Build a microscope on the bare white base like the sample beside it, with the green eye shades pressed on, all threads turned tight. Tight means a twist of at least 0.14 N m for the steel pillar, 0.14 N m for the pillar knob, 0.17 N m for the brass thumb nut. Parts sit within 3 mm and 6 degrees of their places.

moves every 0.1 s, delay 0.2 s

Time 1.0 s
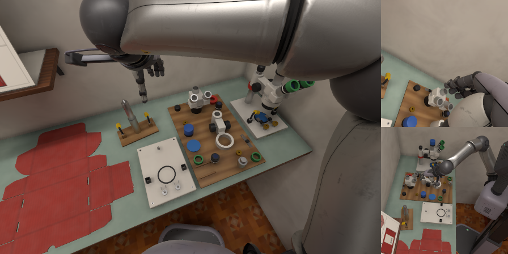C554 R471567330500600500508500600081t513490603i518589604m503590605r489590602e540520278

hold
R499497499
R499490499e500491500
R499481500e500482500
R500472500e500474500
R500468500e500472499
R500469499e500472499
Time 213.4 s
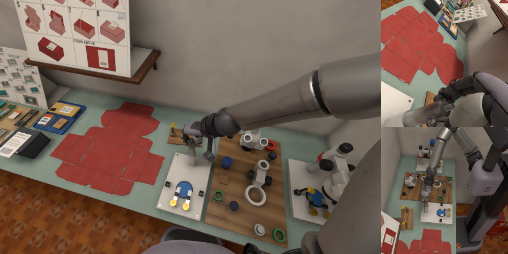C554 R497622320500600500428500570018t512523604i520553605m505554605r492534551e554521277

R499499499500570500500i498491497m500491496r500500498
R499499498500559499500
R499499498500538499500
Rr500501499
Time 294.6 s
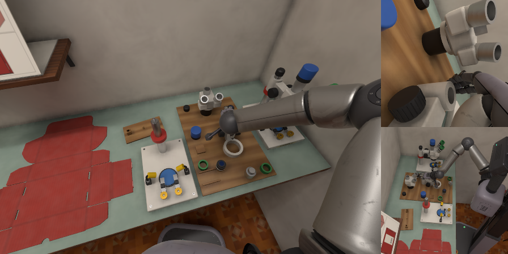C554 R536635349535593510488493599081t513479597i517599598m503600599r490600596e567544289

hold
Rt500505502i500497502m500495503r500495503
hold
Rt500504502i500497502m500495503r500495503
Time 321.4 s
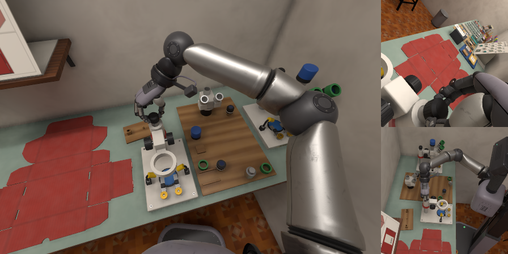C554 R469592325501600498401501485022t513520604i521555606m505556605r491536547e556558299

R500501500500566502500e500430467
R500501500500564501500
R500501500500565501500
R500501500501567500500e451444468
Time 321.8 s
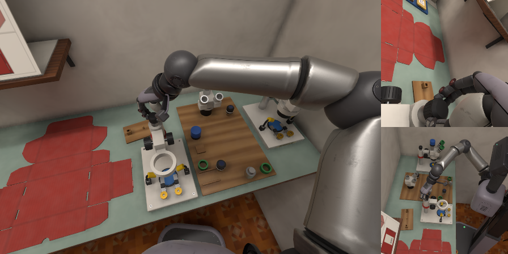C554 R469592325499600498419500559022t512520604i521555606m505556605r491536547e559537289

R501501500501569500500
R501501500501570500500
R501501500501571500500t505517496e434483483
R501501499501570499500t504515496i498491497
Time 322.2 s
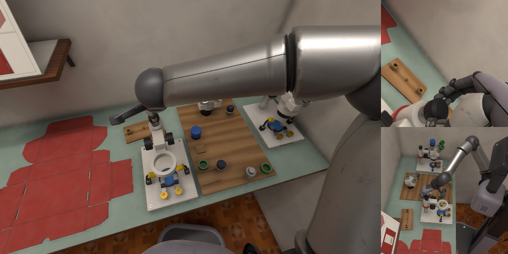C554 R469592325498600499485500599022t512520604i521555606m505556605r491536547e541521279

R500500499501538499500t501507499i499496499m500497499
R499501499500494499500t499500500i500501500m500501500e505501501
R500501500499456499500t499499500i500502500m500502500
R500501499499437499500t500498500i500503500m500503500e559510514
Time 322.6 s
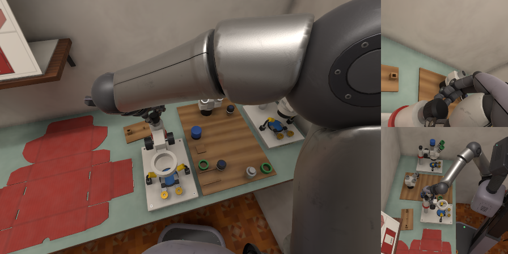C554 R470592325498600502538499593023t512520604i520555605m505556605r491536547e528519276

R499500499500431499500t499497500i500504500m500504500
R498499499500430500500t500495500i500508500m500506501r500499503e564531523
R499499499500432500500t500497500r500499504
R500499500501434501500i499504500r500499504e549557531
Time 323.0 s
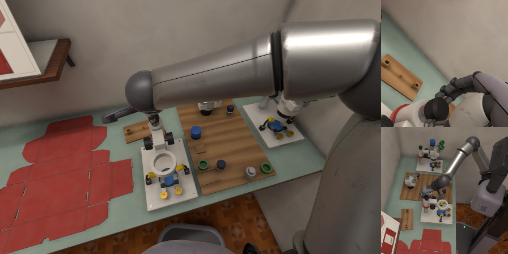C554 R469592325499600499460501591032t512516604i521560606m505561605r491536547e547524282

R500499501501436501500r500499505
R500499501501436500500m500501500r500499504e519566531
R500499500501435500500t500506500i500494500m500495500r500499504
R500500499501433500500
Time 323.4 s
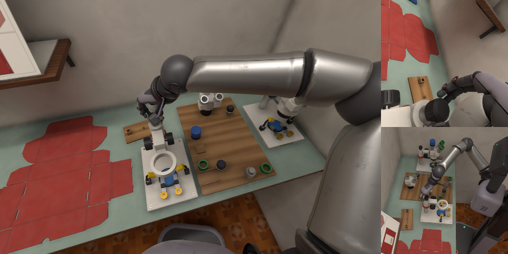C554 R469592325500600499408501539037t512514604i520565606m505564605r491534553e560543292

R499500499501431501500i500494500m500495500e469541523
R499499499501430501500t500504500i500494500m500494500
R499499498501446501500t500504500i500499500m500499500
R499499498501488501500t500502499i500497499m500499499e492504503
